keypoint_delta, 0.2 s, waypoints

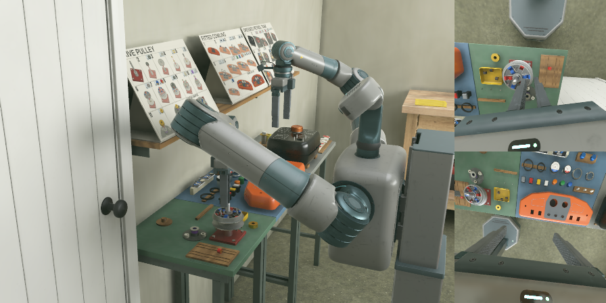R 206 478 1846, 0 100 0, 40 0 92, 128. L -4 677 1534, 0 100 0, -20 0 -98, 21. Camera 1632, 0 31 95, 100 0 0

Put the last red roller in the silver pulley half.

R500500500500501500500500500 L491528468479500513523500487
